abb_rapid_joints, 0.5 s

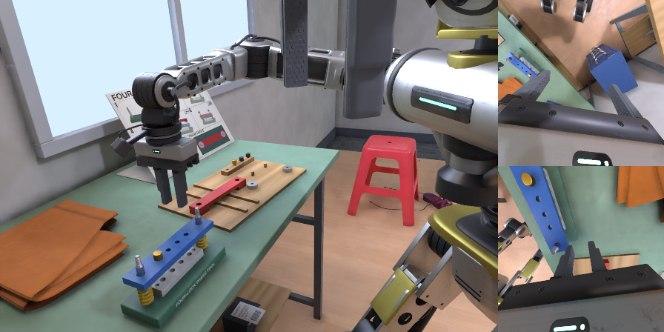R joints 102 37 -104 85 -80 85 -5, 507 -193 122, 0 0 -100, 78 -63 0, 28. L joints 153 37 -118 95 138 -101 50, 361 180 382, 0 0 -100, 0 100 0, 110. Torso joints 330. Base. Camera 461 421 424, -16 -91 -38, -98 20 -7
T_ROB_R: MoveAbsJ [102.3,37.3,-103.6,85.0,-79.6,84.8,-5.2], vmax, fine, tool0;
T_ROB_R: g_MoveTo 27.6;
T_ROB_L: MoveAbsJ [152.9,36.9,-118.4,95.1,138.2,-100.9,50.2], vmax, fine, tool0;
T_ROB_L: g_MoveTo 110.0;
Set_torso [330.5];
Set_base [0.0,0.0,0.0];

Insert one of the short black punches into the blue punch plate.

T_ROB_R: MoveAbsJ [105.2,58.1,-106.7,95.3,-82.2,85.8,-15.6], vmax, fine, tool0;
T_ROB_L: MoveAbsJ [152.9,36.9,-118.3,95.0,138.2,-101.0,50.2], vmax, fine, tool0;
Set_base [-0.1,0.1,0.0];
